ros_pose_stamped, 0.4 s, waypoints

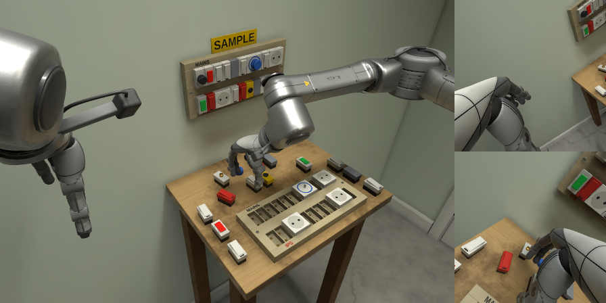R 610 -1 79, -1 3 -100, 100 10 0, 61, tips 12 12 134, 25 89 136, 7 90 135, -11 43 72. L 502 364 315, 0 0 -100, -100 0 0, 104, tips 9 10 133, 25 -112 135, 6 -113 135, -11 -113 131. Base. Camera 140 355 605, 67 -43 -60, -56 -83 -2
right_pose: {position: {x: 0.6100, y: -0.0015, z: 0.0791}, orientation: {x: -0.672, y: -0.740, z: -0.007, w: 0.011}}
right_gripper: {position: 0.0615}
right_thumb: {thumb_x: 0.0122, thumb_y: 0.0118, thumb_z: 0.1340}
right_index: {index_x: 0.0252, index_y: 0.0889, index_z: 0.1356}
right_middle: {middle_x: 0.0068, middle_y: 0.0900, middle_z: 0.1351}
right_ring: {ring_x: -0.0107, ring_y: 0.0434, ring_z: 0.0715}
left_pose: {position: {x: 0.5021, y: 0.3642, z: 0.3148}, orientation: {x: 0.707, y: -0.707, z: 0.000, w: 0.001}}
left_gripper: {position: 0.1037}
left_thumb: {thumb_x: 0.0088, thumb_y: 0.0099, thumb_z: 0.1331}
left_index: {index_x: 0.0249, index_y: -0.1125, index_z: 0.1348}
left_middle: {middle_x: 0.0065, middle_y: -0.1126, middle_z: 0.1353}
left_ring: {ring_x: -0.0114, ring_y: -0.1132, ring_z: 0.1313}
base: {forward: 0.0000, left: 0.0000, turn_left: 0.000}

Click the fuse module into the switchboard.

right_pose: {position: {x: 0.6880, y: 0.0131, z: 0.0640}, orientation: {x: -0.652, y: -0.758, z: -0.004, w: 0.000}}
right_gripper: {position: 0.0556}
right_thumb: {thumb_x: 0.0123, thumb_y: 0.0131, thumb_z: 0.1337}
right_index: {index_x: 0.0252, index_y: 0.0886, index_z: 0.1350}
right_middle: {middle_x: 0.0067, middle_y: 0.0884, middle_z: 0.1346}
right_ring: {ring_x: -0.0107, ring_y: 0.0434, ring_z: 0.0705}
left_pose: {position: {x: 0.5021, y: 0.3644, z: 0.3147}, orientation: {x: 0.707, y: -0.707, z: 0.000, w: 0.001}}
base: {forward: 0.0000, left: 0.0002, turn_left: 0.000}
